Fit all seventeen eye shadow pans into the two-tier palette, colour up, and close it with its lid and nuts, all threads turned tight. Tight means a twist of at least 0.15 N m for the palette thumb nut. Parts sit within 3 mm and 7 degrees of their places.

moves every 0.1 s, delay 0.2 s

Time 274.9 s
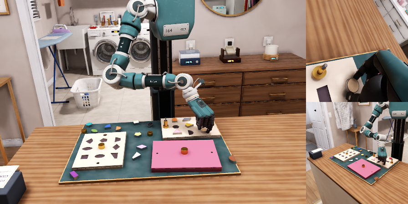C523 R553645509498600500569501428018t516522625i515564626m507545563r490543556l478542551e457597552

Rt500491500i500516499m500499506r500499502
Rt500487500i500522499r500498506l500499504
Rt500488500i501523498m499500506r500499504l501498506
Rt500493500i500509500m499500506
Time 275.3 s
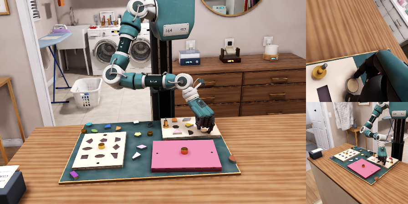C523 R553645509498600500569501428026t515517625i515572626m507544565r490542557l478541551e457597552

Rt500499500i500499501r500498503l500500503
Ri499495501r500498503l500500502
Rm500500501r500499503
R501498500r500500502
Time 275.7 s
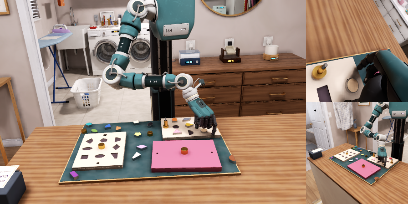C523 R553645509498600501569502428045t515506625i516589625m506544573r490541562l478540557e458597552

R502488497500502500500i500499500l501500501
R504478491500505500500r500501501e505494489
R509480473499514500500r500501501e520496485
R515490455499523500500
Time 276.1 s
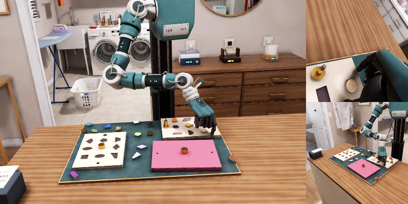C523 R553643508498600501568502427042t515508625i515586625m506544574r490539565l478540559e458597551

R519498444500528500500
R519501442500529500500l500499500
R519502442499530501500
R518503444499530501500
